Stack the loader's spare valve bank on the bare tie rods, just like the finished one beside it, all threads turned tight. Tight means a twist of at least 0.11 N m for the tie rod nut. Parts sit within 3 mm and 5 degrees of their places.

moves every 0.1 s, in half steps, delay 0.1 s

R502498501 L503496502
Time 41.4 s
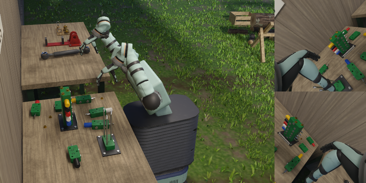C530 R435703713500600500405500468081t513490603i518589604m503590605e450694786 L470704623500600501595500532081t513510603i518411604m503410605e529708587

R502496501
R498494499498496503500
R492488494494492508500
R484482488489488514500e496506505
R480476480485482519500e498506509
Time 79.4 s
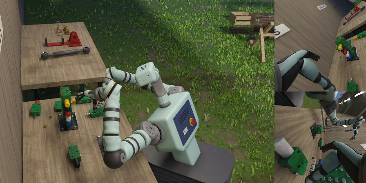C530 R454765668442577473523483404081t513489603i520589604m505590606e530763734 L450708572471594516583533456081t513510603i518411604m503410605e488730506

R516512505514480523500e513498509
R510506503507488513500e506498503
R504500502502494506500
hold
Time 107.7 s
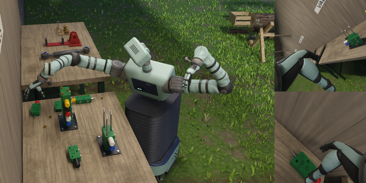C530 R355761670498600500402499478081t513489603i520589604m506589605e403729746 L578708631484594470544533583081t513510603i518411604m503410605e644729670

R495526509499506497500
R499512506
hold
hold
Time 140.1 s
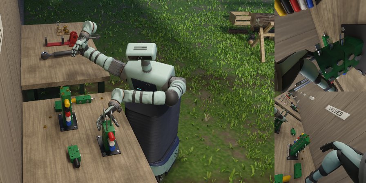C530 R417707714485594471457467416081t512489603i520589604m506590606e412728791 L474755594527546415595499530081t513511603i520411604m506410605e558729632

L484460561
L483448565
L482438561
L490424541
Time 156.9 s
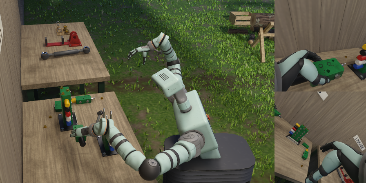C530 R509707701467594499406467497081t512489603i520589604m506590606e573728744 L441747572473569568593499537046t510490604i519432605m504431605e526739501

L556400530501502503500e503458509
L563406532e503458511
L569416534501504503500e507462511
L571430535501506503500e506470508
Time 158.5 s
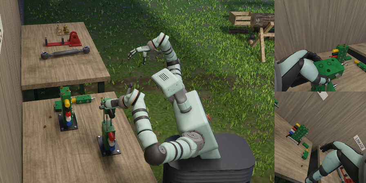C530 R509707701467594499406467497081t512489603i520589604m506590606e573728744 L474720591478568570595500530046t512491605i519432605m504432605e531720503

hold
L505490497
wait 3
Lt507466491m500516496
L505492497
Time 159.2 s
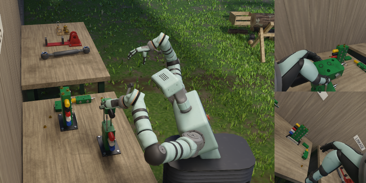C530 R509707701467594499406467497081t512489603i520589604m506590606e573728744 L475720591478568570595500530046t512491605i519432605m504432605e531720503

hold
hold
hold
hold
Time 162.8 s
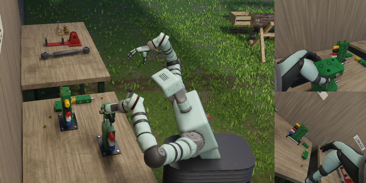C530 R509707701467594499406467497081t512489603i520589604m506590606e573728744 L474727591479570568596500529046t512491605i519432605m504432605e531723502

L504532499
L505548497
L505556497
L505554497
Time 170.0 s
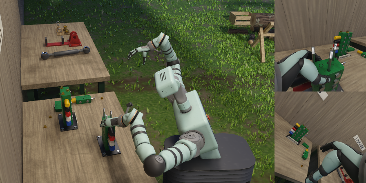C530 R509707701467594499406467497081t512489603i520589604m506590606e573728744 L475748591480570569596500529046t513490605i519432605m505432606e531731499

hold
hold
hold
hold
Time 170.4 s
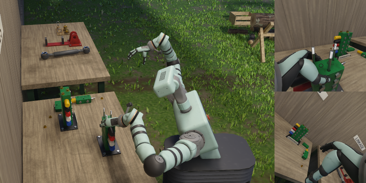C530 R509707701467594499406467497081t512489603i520589604m506590606e573728744 L475748591480570569596500529046t513490605i519432605m505432606e531731499

hold
hold
L504492497500500500500
hold
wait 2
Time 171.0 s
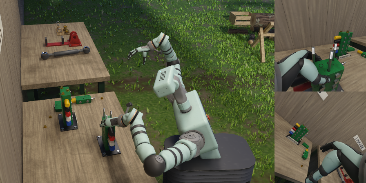C530 R509707701467594499406467497081t512489603i520589604m506590606e573728744 L474748591480570568596499529046t512490605i519432605m505432606e531731499

hold
L504492497500500500500
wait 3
R485504499497506496500 L504498499500500502500t502479497i500511499m500510498
R467512500493512493500 Lt500496500i500502500m500502500
R449518500490518490500 L504496499t500501500i500499500m500499500
R437524501487524488500 Lt500501500i500499500m500499500
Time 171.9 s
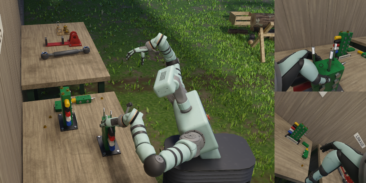C530 R505709701469595497405470502081t512489603i520589604m506590606e571728743 L474748591479570569596500529047t512491605i519431606m505431606e531731499

R425530501485528489500 Lt500502500i500498500m500498500
R419534502485530489500 L504494497t500502500i500498500m500498500
R417536503484530491500 L507484484t500508499i500493499m500493499
R417538503484532493500 L512470467t500511499i500488499m500489499
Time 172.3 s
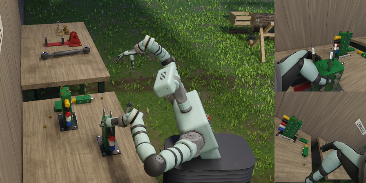C530 R489716702478597492405480523081t512489603i520589604m506590606e562724741 L475748591479570569596500529052t512493605i519429606m505428606e531731499

R417540503487534495500 L518456449t500513499i500485499m500485499
R417542503487534496500 L522446436498500502500t501512499i500488500m500487500
R419544502485534499500 L528440427491500504500
R419544502488536500500e442500475 L533438422481500508500
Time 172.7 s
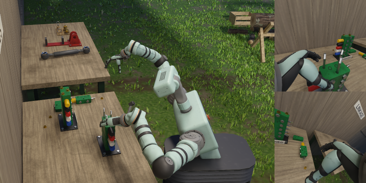C530 R470726702481597486413490548081t512489603i520589604m506590606e549724738 L478739581479570568596501529081t512507604i520413605m505414605e541728492

R421546502488536502500e443500473 L539438419471500510500t500501500
R421548502489536504500 L543442418467500511500
R423550501489536506500 L547448421465502509500i501498499
R423554501491536506500 L550452423463502508500
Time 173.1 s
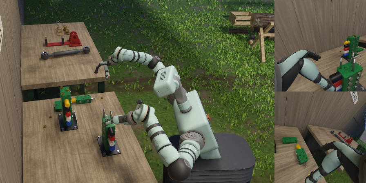C530 R452737703477596482429496570081t512489603i520589604m506590606e538724732 L486727563473580554595513528081t513511603i519413605m505410605e557725487

R427558501491536508500 L554454422463504508500
R431560502492536510500 L556456421462504506500
R439560500494532509500 L560458423462506504500i500497499
R447560499496530509500 L560460425464506503500
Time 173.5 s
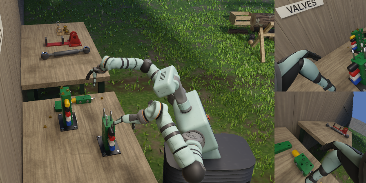C530 R435750703468593483450499587081t512489603i520589604m506590606e525728725 L497718545469590532595525520081t513511603i520414605m505410605e570724484

R461556500495524507500 L558464431468504502500
R471550500497520507500 L552466436470504504500
R482538500499514504500 L545472448474504503500
R488526500498510502500 L538478458480504500500e514508497
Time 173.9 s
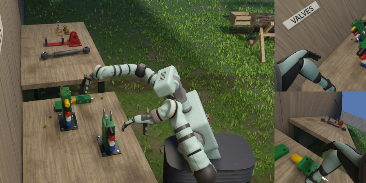C530 R425763703461591487467500595081t512489603i520589604m506590606e518733719 L509711529467594510594532509081t513511603i520412605m505410605e582726483

R494512501 L530482467484502501500
L520486478488502500500
L512492489
hold
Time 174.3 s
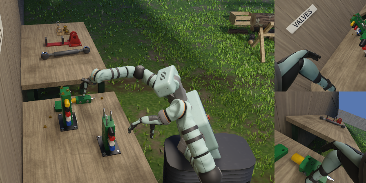C530 R423767703460591488472500596081t512489603i520589604m506590606e516735717 L515707521467594500594533503081t513511603i520412605m505410605e585728483

L502496500
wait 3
L503496504
R503498504 L501498504
hold
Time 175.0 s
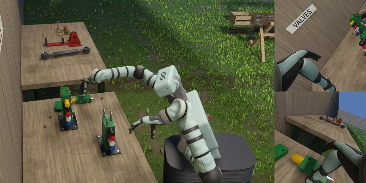C530 R423767703460591488472500596081t512489603i520589604m506590606e516735717 L516707520467594499594533503081t513511603i520412605m505410605e585728483

R502496502 L502496502
hold
hold
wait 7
R502500500t500502501i500498501m500499500
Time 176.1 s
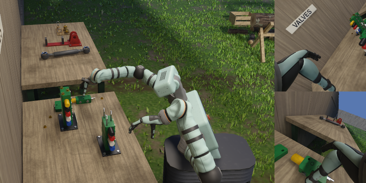C530 R423767704460591488472500596081t512489603i520589604m506590606e516735717 L515707520467594499594533503081t513511603i520412605m505410605e585728483

R500518500t500510501i500491501m500495499
R500536500
R498546498m500496500
R498546498t500506500i500495500m500494500
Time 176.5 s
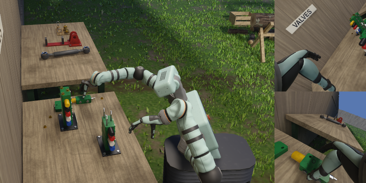C530 R422773703460591488472500596073t513498604i520581605m506585605e516737718 L515707520467594499594533503081t513511603i520412605m505410605e585728483

R498538500t500506500i500494500m500494500
R500526500502500502500t500507500i500494500m500495500
R502514500t500506500i500495500m500495500
Rt500506500i500494500m500495500
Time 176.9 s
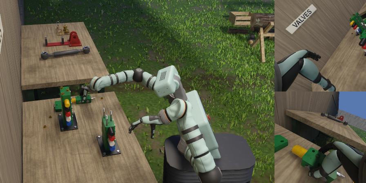C530 R421781703459591489472499596060t513505604i520575605m506580605e515741717 L515707520467594499594533503081t513511603i520412605m505410605e585728483

Rt500506500i500494500m500495500
Rt500505500i500495500m500495500
Rt500500501i501500500m500495500
Rm500495500
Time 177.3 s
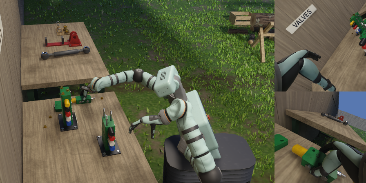C530 R421781703459591489472499596051t513509604i520571605m505573605e515741717 L515707520467594499594533503081t513511603i520412605m505410605e585728483

Rm500495500
Rt500499500i500499500m500500501
Rt501512499i499493500m500495499
Rt502524496i499487499m500489498
Rt503533492i498483498m499484496
Rt502531492
Rt503533491i498481497m499482496
Rt503532491
hold
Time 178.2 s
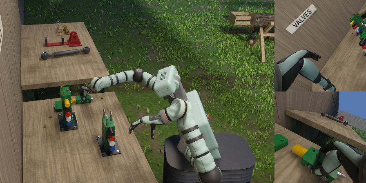C530 R421781703459591489471499596046t512511605i520569605m505569605e515741717 L515707520467594499594533503081t513511603i520412605m505410605e585728483

R502494500
R502482500
R504464499
R509440494498496500500e501472496
R515424485498490500500
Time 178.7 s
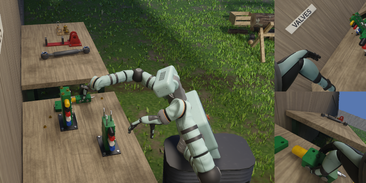C530 R421778703460591488471500596046t511511605i519569605m505569606e515740717 L515707521467594499594533503081t513511603i520412605m505410605e585728483

R528410466500480500500
R535410450500472500500
R540416437500466500500
R542422426500462500500
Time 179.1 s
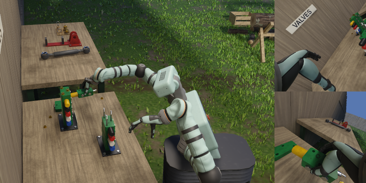C530 R427762694463591481455500590046t511510605i519569605m505569606e518733719 L515707521467594499594533503081t513511603i520412605m505410605e585728483

R543426422500462500500
R543430418500462498500
R542434414498464498500
R539436411498464500500
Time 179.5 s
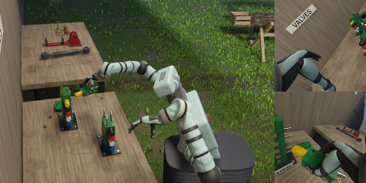C530 R435748677470591472432500573046t511510605i519569605m505569606e520728720 L515707521467594499594533503081t513511603i520412605m505410605e585728483

R537438409498464502500
R537440409498464500500
R537442409500464500500
R539442410500466500500
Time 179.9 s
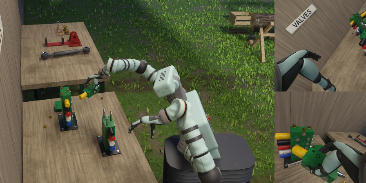C530 R443737657478591464415500553046t511510605i519569605m505569606e518724715 L515707520467594499594533503081t513511603i520412605m505410605e585728483

R543444410498466500500
R543446410498464500500
R543448412498464500500
R545448411498466500500
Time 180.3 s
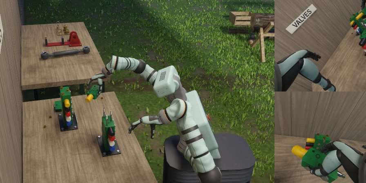C530 R451727636488591460404500528046t511510605i519569605m505569606e515719707 L515707520467594499594533503081t513511603i520412605m505410605e585728483

R549452410498466502500
R550456412498466502500t506534491
R550462414498466500500
R548468417498468500500
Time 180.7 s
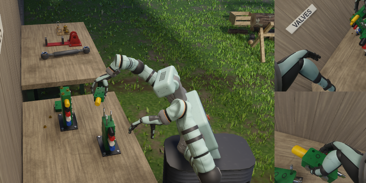C530 R462719616498591458400500503046t511510605i519569605m505569606e511715697 L515707520467594499594533503081t513511603i520412605m505410605e585728483

R546478423498470500500
R539486433498474500500
R532498447500478500500
R525504460500480500500
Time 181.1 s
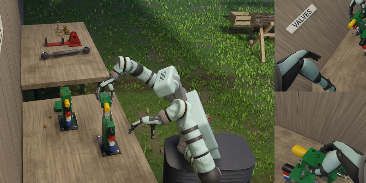C530 R471716599508591458402500481046t512510605i519569605m505569606e509713686 L515707520467594499594533503081t513511603i520412605m505410605e585728483

R519506472500484500500
R514504481500488500500
R509498492
hold
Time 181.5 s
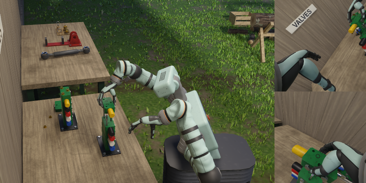C530 R474720592512591460405500470046t512510605i519569605m505569606e507715681 L515707520467594499594533503081t513511603i520412605m505410605e585728483

hold
hold
R505490503
R505492503
R505498503498500500500
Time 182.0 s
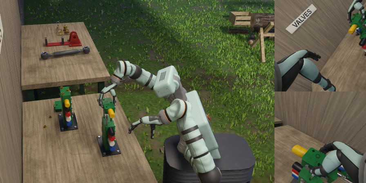C530 R474720592512591460404500470046t512510605i519569605m505569606e507716681 L515707520467594499594533503081t513511603i520412605m505410605e585728483

R503502505
R503502505
R505500505
R505500503
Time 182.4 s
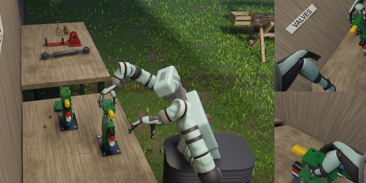C530 R474722592512591459404500470046t512510605i519569605m505569606e506717682 L515707520467594499594533503081t513511603i520412605m505410605e585728483

R505500503t504534490m500484495
R505502503
R503502505
R503502505
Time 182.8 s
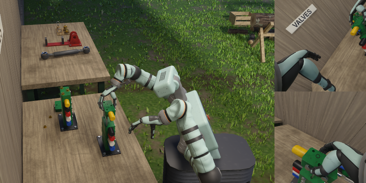C530 R474724592512590459405500470046t512510605i519569605m505569606e506718683 L515707520467594499594533503081t513511603i520412605m505410605e585728483

R503500504
R505500503
R505498503
R503494504
